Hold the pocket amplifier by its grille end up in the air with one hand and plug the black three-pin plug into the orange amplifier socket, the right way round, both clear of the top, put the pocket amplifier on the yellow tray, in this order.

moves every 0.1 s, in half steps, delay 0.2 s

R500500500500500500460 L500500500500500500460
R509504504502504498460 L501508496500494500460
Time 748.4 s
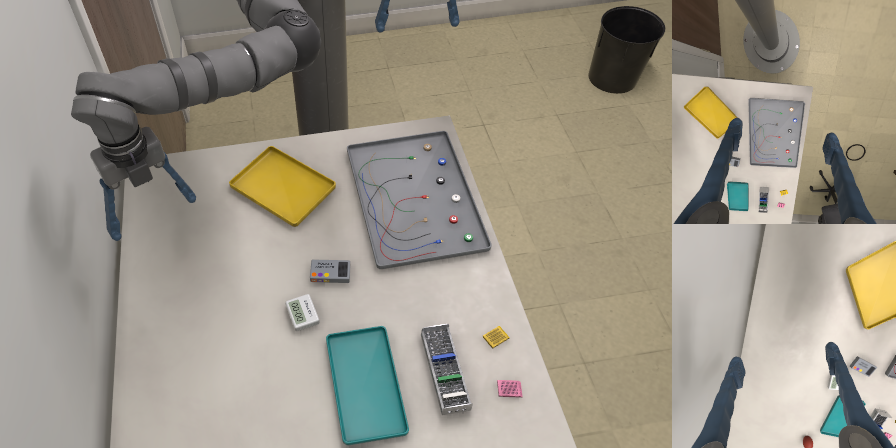C553 R412722423500600500583500556124e474674476 L530693510500600500600500507124e594632564

R526508510506512493460 L500518492500486498460
R554518523513528487460 L500538482500472498500
R585526534519542482460 L501558469499458496460
R607532543528552478460 L503578460497442493460
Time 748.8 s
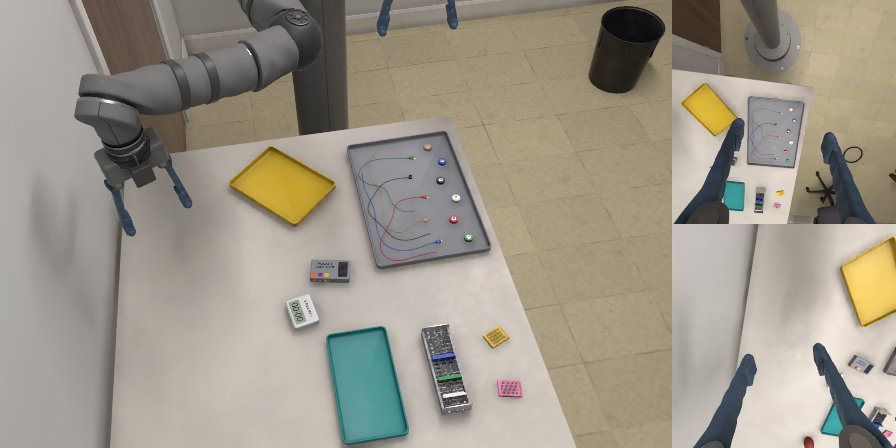C553 R416724425504600503587495549075e475674477 L530696509501600500599499515095e593633563

R619536546532558477471 L504590456497434493460
R622536549538560478500e535478518 L503598453495428493460
R624536549539560480500e533466518 L503598451495426493460
R626534550543558481500e529456517 L503600451494426492478
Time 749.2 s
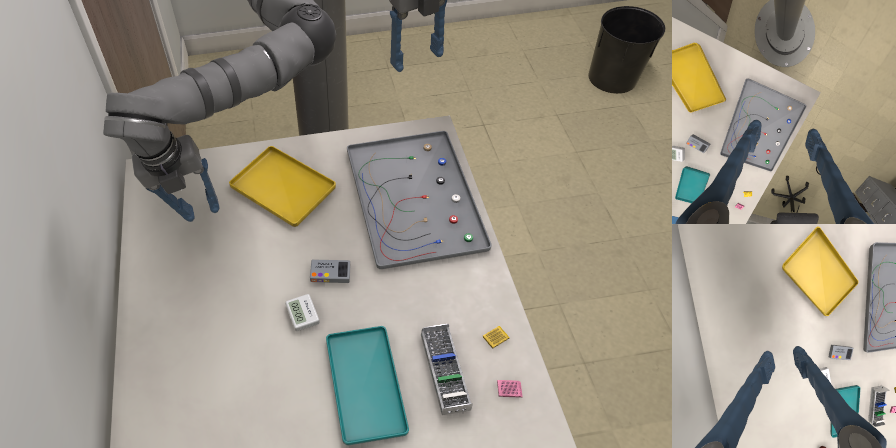C553 R436730433521596517596477514030e482673480 L531711501505600500585496552046e590643556

R624536551547556484500e524458514 L501598451494428492500
R624536551548554486500e518462512 L503600451492428492500
R624536549550552489500e514468509 L503598449492426492500
R624534549553550492500e509474506 L503598451490428491500
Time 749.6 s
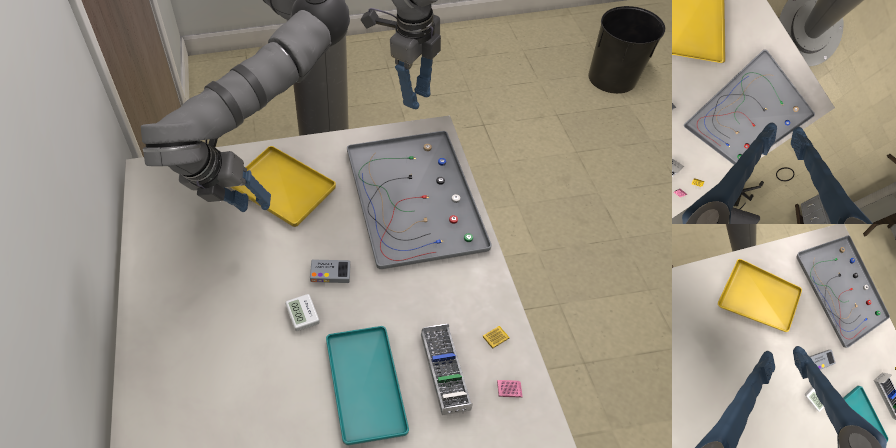C553 R459737442539587532591469472030e487666484 L531729492509600501553494585024e584655549

R624534549555548492500e507490506 L503598453490432491500
R620532548557544495500e507502506 L503592460489442493500
R617532545556542496500e507518506 L501584467491454494500
R600526539550534497500e505518503 L501566480493470496500
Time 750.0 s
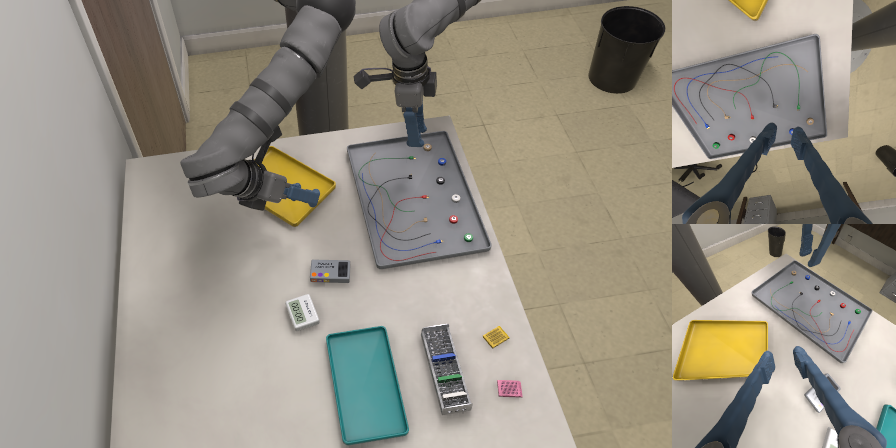C553 R481743450554571544576481438030e489664485 L532747484514599501512497599024e577668545

R573520529539526499500e503516503 L500548490
R543512518525516500500 L501528496496494499500
R521506509
hold
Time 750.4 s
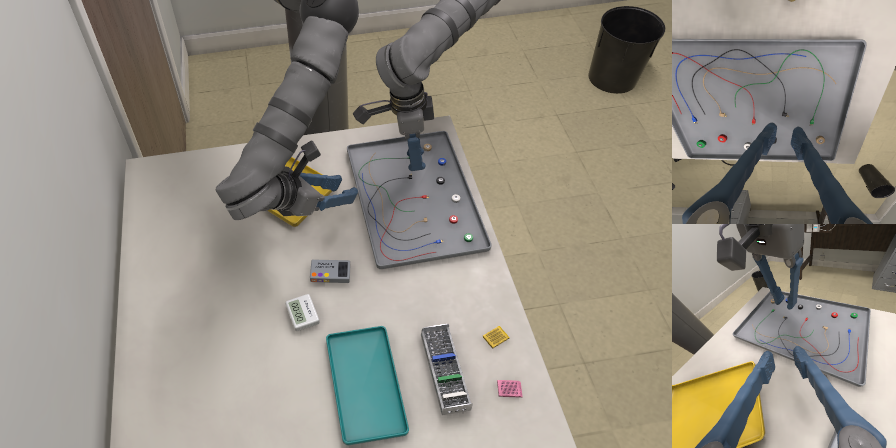C553 R496747456563558551564499423030e490667486 L532757481515599500499500600024e574675543

hold
hold
L500510498500500500491
L500522498
L501536496
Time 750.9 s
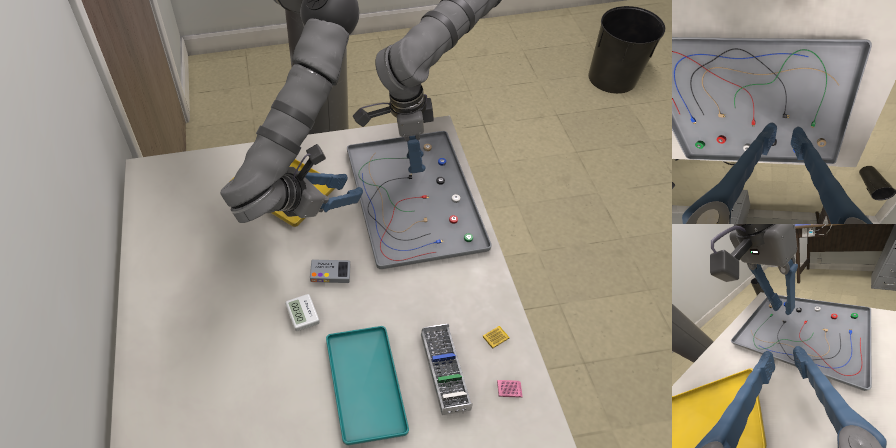C553 R497747457564557551563500422030e490667486 L532757481516599500498500600024e574676544

L499544494500498500500
L499542496
L498534498e491530502
L500522498
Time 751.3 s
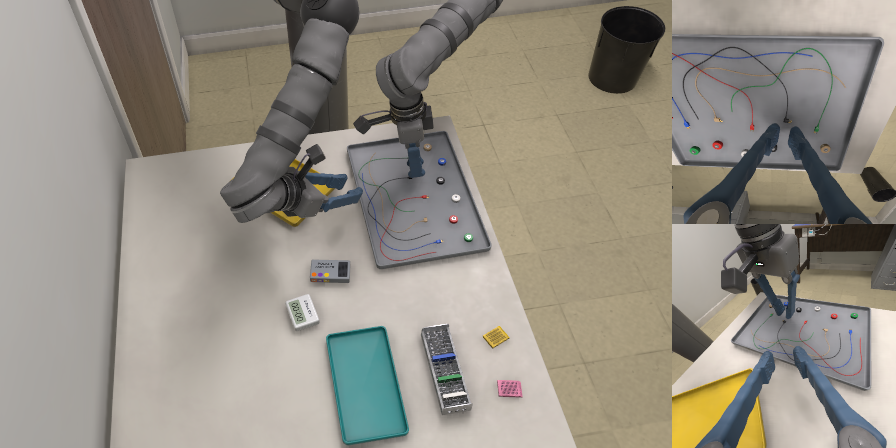C553 R497747457564557551563500422030e490667486 L532764480516599500498500600015e572680543

L500516498
L500508498
hold
L500506500500500500493
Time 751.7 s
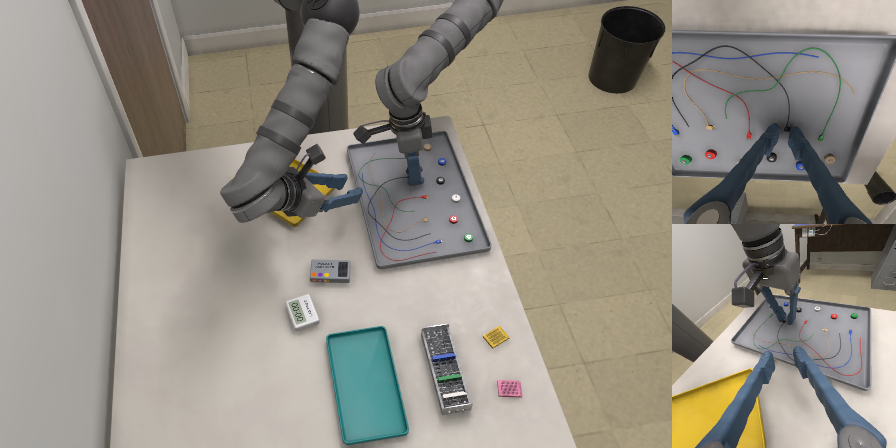C553 R497747457564557551563500422030e490667486 L532767480516599500497500600015e571683543

hold
hold
hold
L500504500500500500497
L500502500
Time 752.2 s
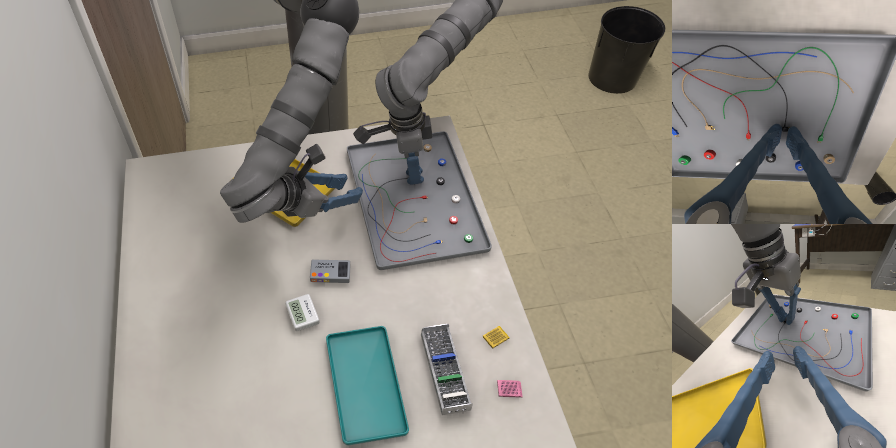C553 R497747457564557551563500422030e490667486 L532767480516599500497500600007e571683543

L500498500
L500490500
L500480500
L500476500
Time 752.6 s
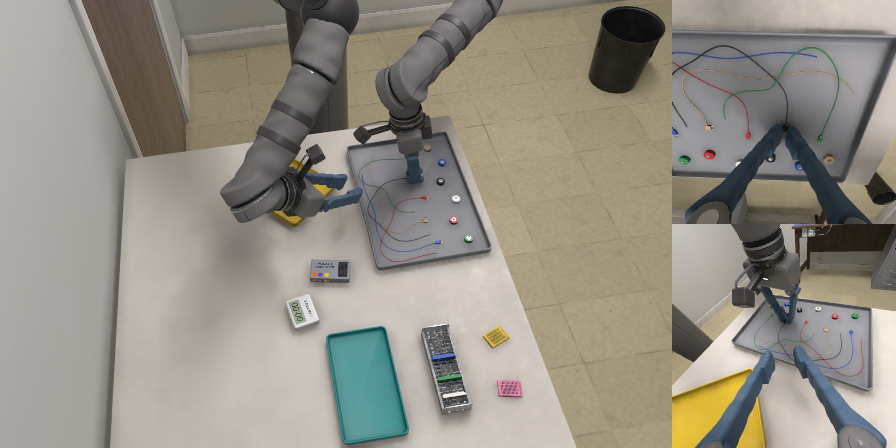C553 R497747457564557551563500422030e490667486 L532767480515599501497500600006e571682543

L500478500
L500486500
hold
hold
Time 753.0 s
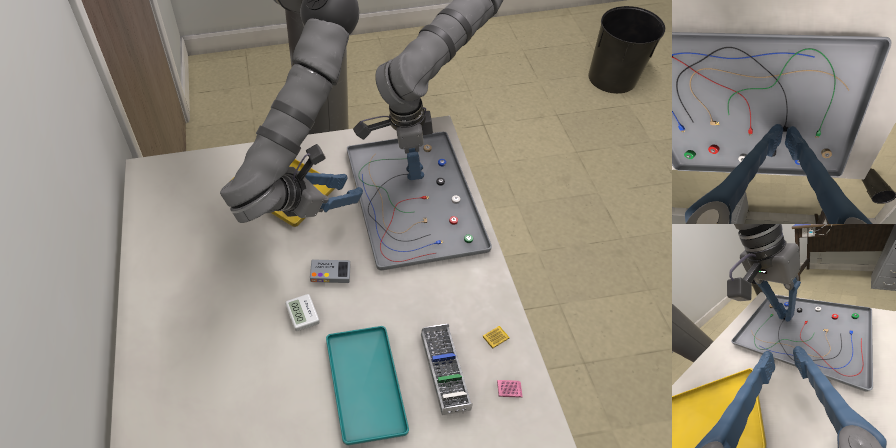C553 R497747457564557551563500422030e490667486 L532763480516599500497500600005e572680543

hold
R507502506 L498500500497496505500
R514504511 L496500499491488512500
R528506521 L494500501485478521500
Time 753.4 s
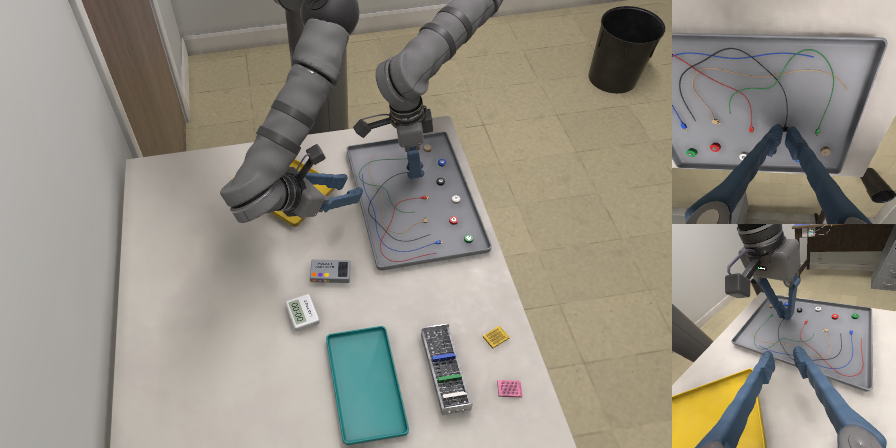C553 R497747457564557551563500422030e490667486 L532763480515599500497500600005e573680544

R538506529 L490498500480468532500
R549508538e536492533 L486496499478460540500
R556508542e537488535 L484496496477458546500
R554508541 L484496496479456548500
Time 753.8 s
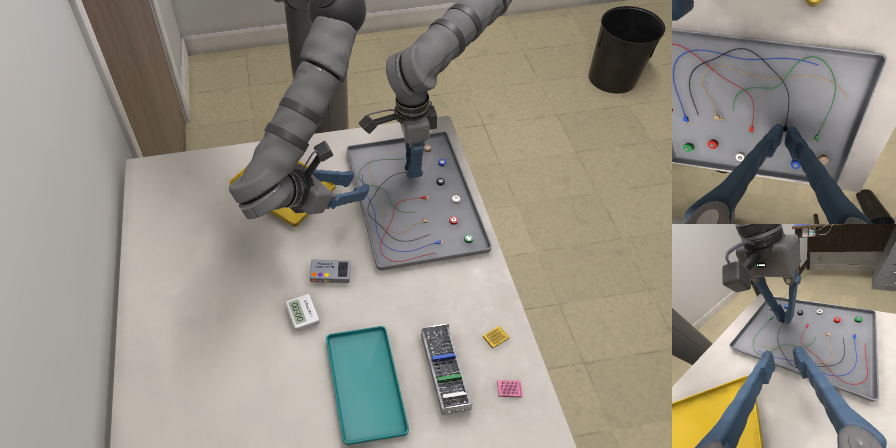C553 R502748461564557551563500422030e496668491 L530763480501600492482508598004e583687551

R549508538 L484496496482458551500
R538508529 L484494498486460552508
R528508521 L486494499489464549500
R526514520 L490496500491472539500
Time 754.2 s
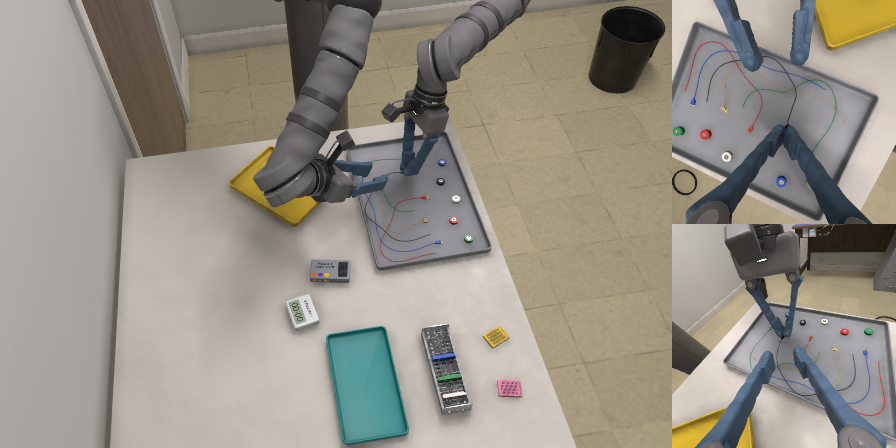C553 R512750468564557551563500422030e502667498 L527762479476594477453509588000e592701564

R519512517 L494498499495484523500
hold
hold
R500502500
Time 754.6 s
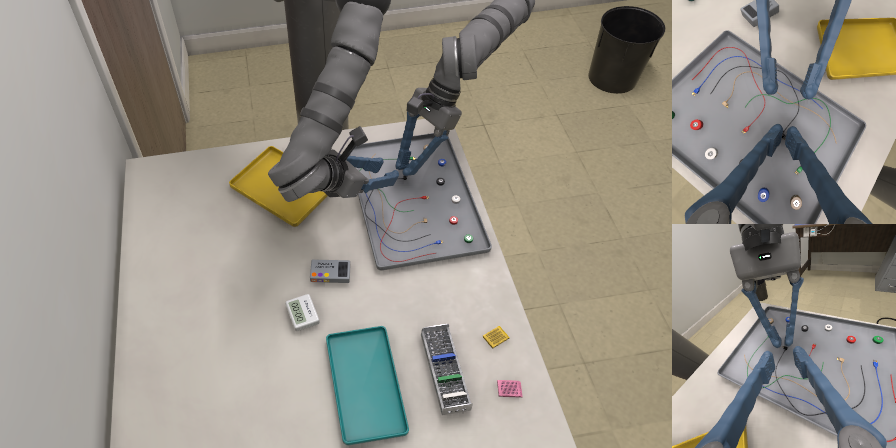C553 R516752471564557551563500422030e505669501 L525761479461586468439502579006e594709572

hold
R500500500
hold
hold
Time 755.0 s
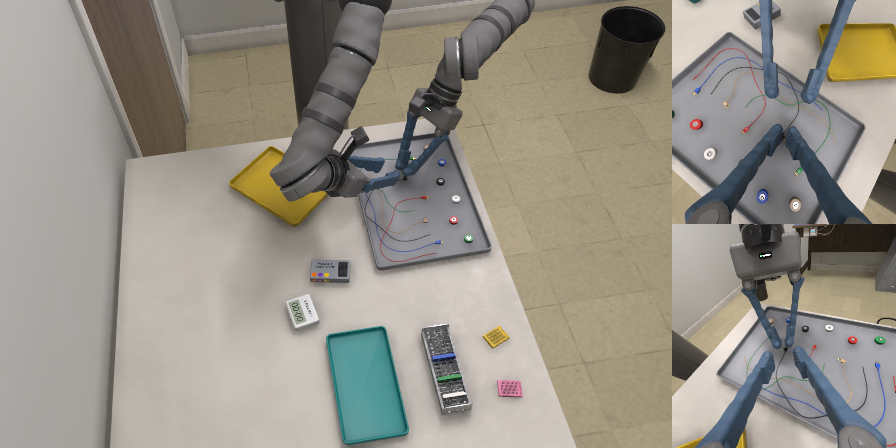C553 R516752471564557551563500422030e505669501 L525761479460586468439501579006e594709572

R489498495500504500500e492488490 L500500500501504494518
R474498490500508500500e484480480 L502500500503508486500
R449496482500514500500e474476469 L504500499508516475500
R432496476500520500500e467482464 L506500499510522463500
